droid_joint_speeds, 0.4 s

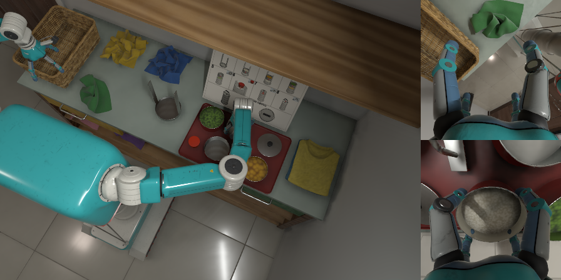R joints 52 71 -61 79 85 -76 -26, 486 -480 44, 1 -1 -100, 71 70 0, 103, tips 0 -58 124, 59 0 124, 0 58 124, -57 0 124. L joints 65 77 -36 128 -74 106 -22, 339 298 275, -1 0 -100, 0 -100 0, 126, tips 0 73 123, 73 0 123, 0 -73 123, -73 0 123. Torso joints 452. Base. Camera -44 -583 1330, 31 14 -94, 40 -92 0

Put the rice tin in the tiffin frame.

[0.04, 0.05, 0.03, 0.06, 0.03, -0.07, 0.02, 0.30, 0.000, 0.000, 0.000, 0.000, 0.000, 0.000, 0.000, 0.000, 0.000, 0.000, 0.000, 0.000, 0.00, 0.00, 0.00, 0.00, 0.00, 0.00, 0.00, 0.00, 0.000, 0.000, 0.000, 0.000, 0.000, 0.000, 0.000, 0.000, 0.000, 0.000, 0.000, 0.000, 0.000, 0.000, 0.000, 0.000]
